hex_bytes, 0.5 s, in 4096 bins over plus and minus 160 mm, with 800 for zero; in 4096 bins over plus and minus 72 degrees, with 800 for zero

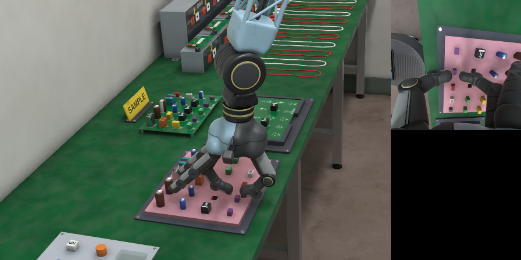R 20 716 1120, -8 100 3, -95 -9 30, 14, tips 0 -20 158, 30 122 160, 0 17 160, -30 125 157. Camera 736, -4 45 89, 100 9 0

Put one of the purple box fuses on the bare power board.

8067EA899800800800E958008008008008047F3800800800800800800
